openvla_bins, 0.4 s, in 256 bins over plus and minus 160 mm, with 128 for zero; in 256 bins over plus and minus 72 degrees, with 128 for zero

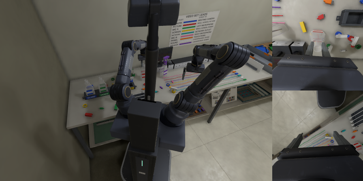R 405 -84 1019, 3 73 69, -97 -14 20, 110. L 78 -256 1417, 3 73 69, -98 17 -14, 26. Base. Camera 970, -3 -73 -69

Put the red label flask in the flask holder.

128 128 128 128 128 128 255 127 121 121 128 128 128 37 128 128 128
